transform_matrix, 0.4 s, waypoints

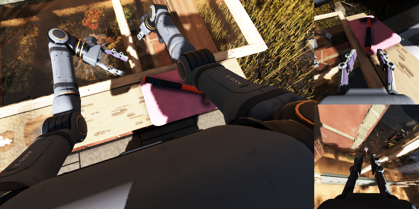R 776 -141 453, 54 24 -81, -49 87 -7, 21. L 533 4 534, -31 -81 -50, -89 43 -14, 59. Camera 111 -18 1019, 38 -12 -92, -30 -95 0
right matrix: -0.688 -0.489 0.536 0.776 -0.431 0.870 0.240 -0.141 -0.583 -0.066 -0.810 0.453; gripper: 0.021
left matrix: -0.330 -0.890 -0.313 0.533 -0.400 0.433 -0.808 0.004 0.855 -0.142 -0.499 0.534; gripper: 0.059

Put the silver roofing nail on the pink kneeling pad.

right matrix: -0.687 -0.489 0.537 0.778 -0.431 0.870 0.240 -0.142 -0.585 -0.067 -0.808 0.441
left matrix: -0.331 -0.890 -0.314 0.533 -0.399 0.433 -0.808 0.006 0.855 -0.142 -0.498 0.535
